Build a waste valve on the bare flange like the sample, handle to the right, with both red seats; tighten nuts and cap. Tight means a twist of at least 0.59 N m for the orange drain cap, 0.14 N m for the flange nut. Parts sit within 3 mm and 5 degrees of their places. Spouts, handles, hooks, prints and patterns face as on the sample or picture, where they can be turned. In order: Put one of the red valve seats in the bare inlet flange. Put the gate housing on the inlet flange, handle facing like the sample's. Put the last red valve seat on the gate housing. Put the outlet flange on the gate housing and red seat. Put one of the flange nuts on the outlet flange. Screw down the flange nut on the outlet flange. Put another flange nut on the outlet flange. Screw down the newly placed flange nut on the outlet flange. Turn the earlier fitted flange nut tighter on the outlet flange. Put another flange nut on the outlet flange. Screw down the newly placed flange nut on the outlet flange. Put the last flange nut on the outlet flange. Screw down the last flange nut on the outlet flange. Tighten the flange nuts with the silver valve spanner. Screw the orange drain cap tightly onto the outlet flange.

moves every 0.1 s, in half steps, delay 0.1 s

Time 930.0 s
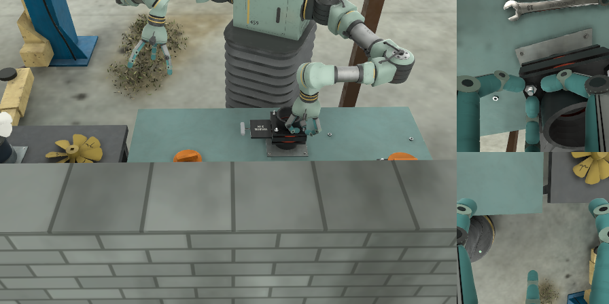C547 R429725571479594473412494548142t500418647i571541647m429541647e402689641 L565753510500600500404500474023t500520633i516490632m484490633e634694526

L547498466
L549500499
L518500537m508502497
L480498559m503501499
L456496537
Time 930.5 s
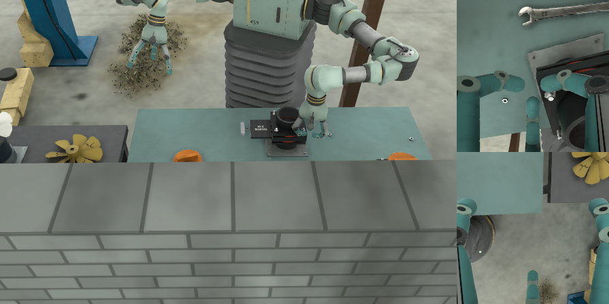C547 R430725571479594473412494548142t500418647i571541647m429541647e402689641 L571753508500600500404500473023t500519632i516490632m483490632e638693528

L454498509
L485498467
L522496446
L547498466m499500500
L549500499m505500499
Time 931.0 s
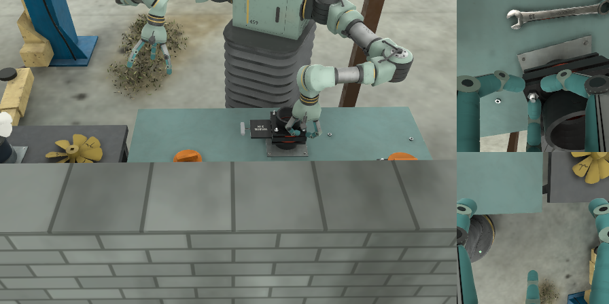C547 R429725572479594473412494548142t500418647i571541647m429541647e402689641 L566752506500600501404501474027t500519633i516490632m477490634e634693525

L519502535m508501498
L481500557m503501499
L456496537
L453498510
L483496470m499500500
